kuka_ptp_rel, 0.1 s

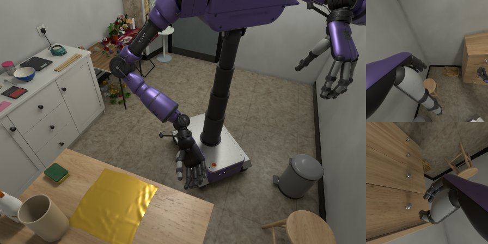R joints -13 45 -37 101 -54 -43 -39, 599 -569 74, 85 -52 9, 35 43 -83, 54, tips 26 42 217, 37 122 219, 7 122 219, -22 123 213, -48 127 191. L joints 78 33 -69 129 57 -90 83, 602 39 563, -7 -23 -97, -98 18 3, 168, tips 26 19 216, 37 -182 218, 7 -183 219, -22 -184 213, -49 -181 180. Torso joints 727. Camera 1113 -851 1118, -63 31 -72, 41 91 4

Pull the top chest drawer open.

R: PTP_REL {A1 0.23, A2 -0.77, A3 1.10, A4 -0.05, A5 2.43, A6 -0.57, A7 1.11}
R: GRIP(54.5)
